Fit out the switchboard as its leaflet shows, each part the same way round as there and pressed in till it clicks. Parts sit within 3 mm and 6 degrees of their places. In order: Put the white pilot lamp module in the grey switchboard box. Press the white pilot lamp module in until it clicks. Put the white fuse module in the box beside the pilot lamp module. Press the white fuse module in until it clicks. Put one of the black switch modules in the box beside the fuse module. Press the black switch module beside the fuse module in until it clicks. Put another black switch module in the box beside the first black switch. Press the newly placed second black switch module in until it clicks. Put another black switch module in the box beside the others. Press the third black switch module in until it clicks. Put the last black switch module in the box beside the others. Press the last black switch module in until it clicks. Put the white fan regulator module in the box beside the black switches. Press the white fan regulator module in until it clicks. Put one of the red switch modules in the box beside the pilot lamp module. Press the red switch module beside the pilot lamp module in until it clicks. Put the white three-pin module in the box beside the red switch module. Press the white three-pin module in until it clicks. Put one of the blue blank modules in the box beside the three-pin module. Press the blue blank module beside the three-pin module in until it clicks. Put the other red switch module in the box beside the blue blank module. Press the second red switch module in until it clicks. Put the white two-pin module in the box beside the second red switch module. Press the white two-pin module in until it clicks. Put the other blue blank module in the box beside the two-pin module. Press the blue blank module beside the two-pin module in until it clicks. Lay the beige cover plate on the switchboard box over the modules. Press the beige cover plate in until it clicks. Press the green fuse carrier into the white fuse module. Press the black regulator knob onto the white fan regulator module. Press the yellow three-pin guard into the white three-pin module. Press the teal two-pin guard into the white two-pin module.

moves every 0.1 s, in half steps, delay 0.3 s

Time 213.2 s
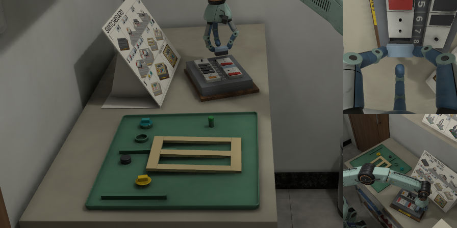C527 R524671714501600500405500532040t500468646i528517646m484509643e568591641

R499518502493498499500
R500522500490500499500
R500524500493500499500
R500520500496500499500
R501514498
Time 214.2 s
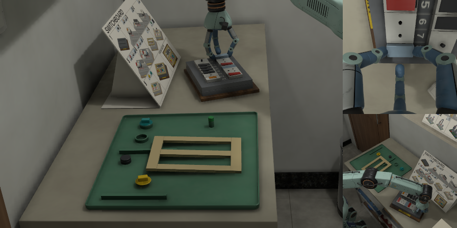C527 R524678714501600495405503531040t500468646i528517646m484509643e568599645

Rt500497500i503501500m497502500
Rt500495500i504502500m495503500
Rt500490500i509504500m485509502
Rt500492500i507503500m484509503
Rt500496500i504501500m486508503
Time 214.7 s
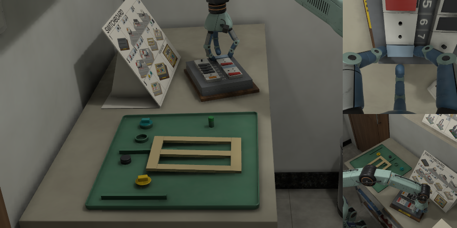C527 R524679714500600499405501531043t500466646i530519646m483510643e568595643

hold
Rm496502501
R500498500m500500501
R500484497t500503500i495498500m505497500
R500470494503500500500t500504500i496498500m504498500
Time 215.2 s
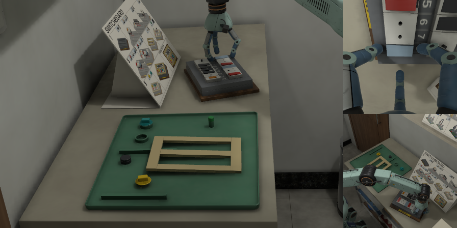C527 R524679714500600499405501531067t500458646i537521646m466520646e568595643

R499470492504502501500t500511500i490494500m510494500
R501476490504502501500t500511500i490494500m510494500
R501488493t500511500i490494500m510494500
Rt500511500i490494500m510494500
R500500500t500510500i491495500m504498500
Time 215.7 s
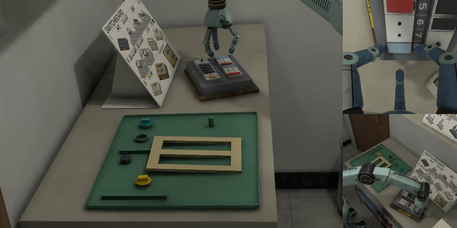C527 R524674713500600501405499531058t500462646i532519646m469518646e568590641

Rt500504500i496498500m504498500
Rt500501500m501500500
R500502500t500502499i496498498m506496498
R500510500t500504499i495497498m506496498
R500520500t500501500i499499500m502499500
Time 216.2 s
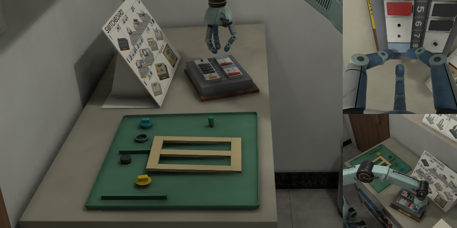C527 R524672712500600502405499532028t500478646i519511646m481511647e568588639

R500520500t500501500i499499500m501499500
R500516500m499500500
R501518498t500500501i501501501m497502501
R501522498
R500524497
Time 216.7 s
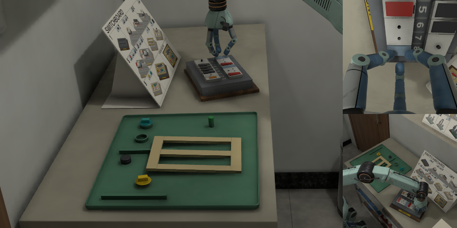C527 R524676712500600502405499531021t500480646i516509646m485508646e568589640

R498528499i502501502
R498528499t500498502i503500502
hold
Rt500497502
Ri504500503
R498524499t500492503i508502503m497502500
R498502499t500491503i509503503
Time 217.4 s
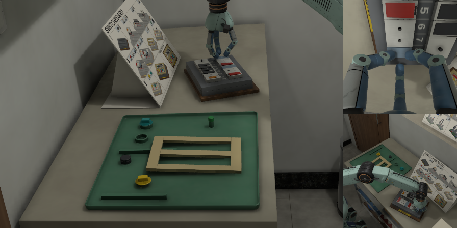C527 R524677712500600502405499531022t500482645i515510645m483510647e568590640

R498476499t500487503i513505503m495503500
R500450500t500486502i514506502m495503500
R500440500t500496499i504502499m496502500
R500460500t500502499i499500499
Rt500504499i496499499
Rt500503499
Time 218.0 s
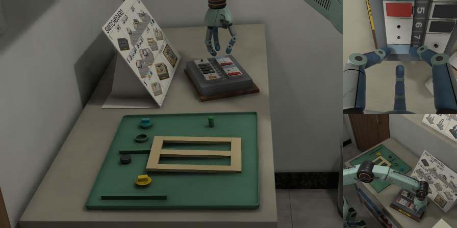C527 R524672712500600501405499531041t500470648i526514648m478513647e568587639

hold
hold
Rt500492502i506504502m493504502
Rt500476505i521512504m478513505
Rt500458503i537521502m463521502
Rt500458499i540523498m460523498
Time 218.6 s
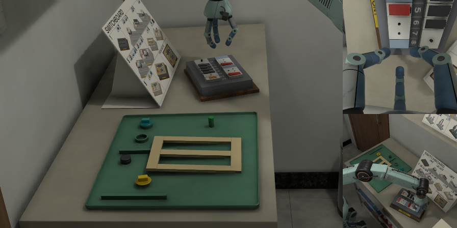C527 R524667712500600502405499532040t500472647i525514647m476514647e569586638

Rt500467495i529517495
Rt500483496m485509496
hold
hold
R495500472500502500500
